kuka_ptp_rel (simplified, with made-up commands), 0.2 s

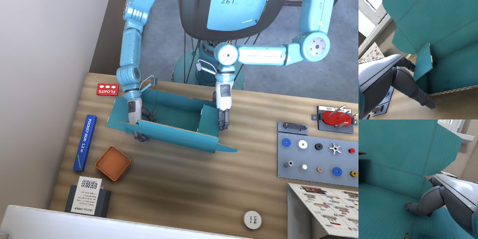R joints -8 22 15 106 47 -31 11, 484 -355 16, 48 40 -78, 86 -39 34, 42, tips 29 23 123, 19 82 125, 4 79 125. L joints 64 -1 -89 96 8 -95 93, 463 -99 73, 19 -7 -98, -98 -3 -19, 96, tips 15 10 124, 15 -107 123, 3 -104 125. Torso joints 267. Base. Camera 784 -275 969, -33 4 -94, 11 99 0

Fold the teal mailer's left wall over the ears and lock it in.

R: PTP_REL {A1 0.06, A2 0.03, A3 -0.05, A4 -0.14, A5 0.05, A6 0.06, A7 -0.03}
R: GRIP(51.1)
L: PTP_REL {A1 1.49, A2 -5.32, A3 -1.38, A4 -6.60, A5 1.90, A6 -4.45, A7 -3.92}
L: GRIP(85.4)
L: SET_index({index_x 2.0, index_y 2.1, index_z -0.2})
